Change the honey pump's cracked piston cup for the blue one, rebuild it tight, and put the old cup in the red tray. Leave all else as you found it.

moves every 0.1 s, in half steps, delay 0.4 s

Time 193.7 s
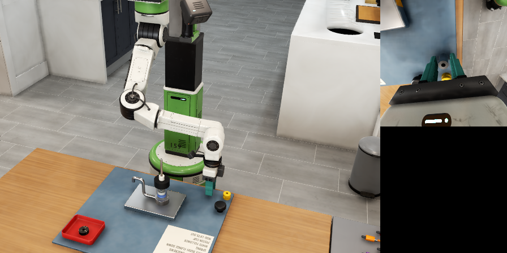C530 R529761578499600500528500596028e453686614

R498488500
R498466500
R487442494
R470422484
R452414474e452452490
R442414469502500500500e449450492
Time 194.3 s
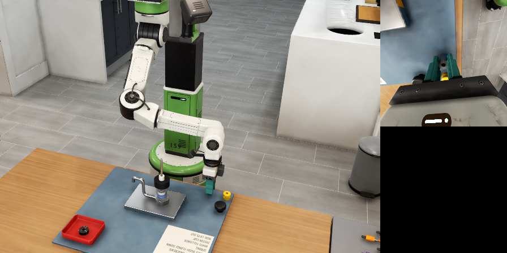C530 R528760578500600500528500596021e452685614

R438416467e449454496
R437418465e451454498
R437418465500500500500e454452500
R437418465e458452501
R438418467e460452503
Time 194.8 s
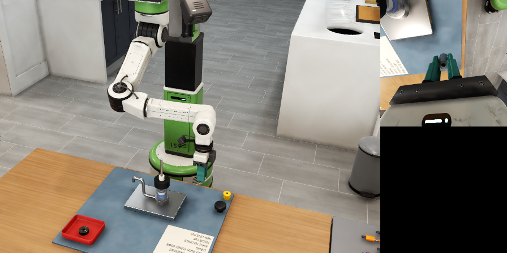C530 R518739572500600500528500596021e443676612

R438418467e466452502
R432424472e459454509
R423436481e452462516
R425456495e448474522
R438478506
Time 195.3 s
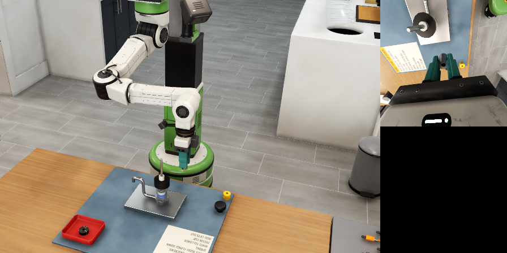C530 R501718563500600500528500596021e431664612

R461492507
R483498506
R496500502500500500500
hold
hold
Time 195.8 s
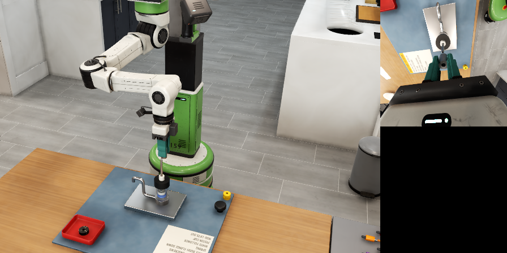C530 R484706561500600500528500596021e419655616

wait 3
R500506500
R500516500
R500524500
R500530500
R500546500
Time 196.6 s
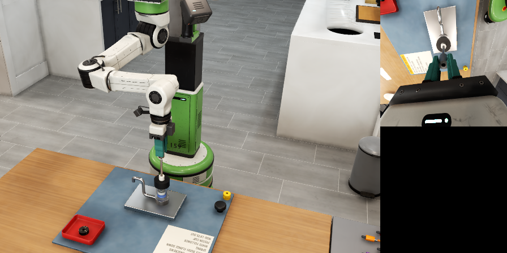C530 R482706561500600500529500596021e417656617

R502562500
R502564500
R502556502e505526505
R500540500e502514504
R500524500
